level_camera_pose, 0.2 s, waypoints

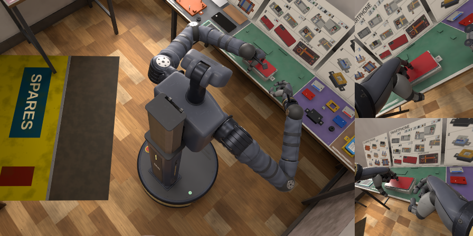R 515 1281 734, -55 62 56, 71 -1 71, 4, tips 18 33 107, 18 61 108, 6 44 74, -10 40 66, -21 39 60. L 454 1308 872, 4 100 -3, -76 1 -65, 55, tips 15 1 124, 15 -94 125, 6 -44 74, -10 -40 66, -21 -39 60. Base. Camera 2164, 3 92 40, 100 -4 0
R629820433445562556571499571004t500500500i500500500m500500500r500500500l500500500 L613827468504600497424501435055t500500500i500500500m500500500r500500500l500500500 B500500500

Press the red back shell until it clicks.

R629820434445562556571499571005t499500500i500500501l500500498 L613830468505600496424501435056m500501500 B500500499
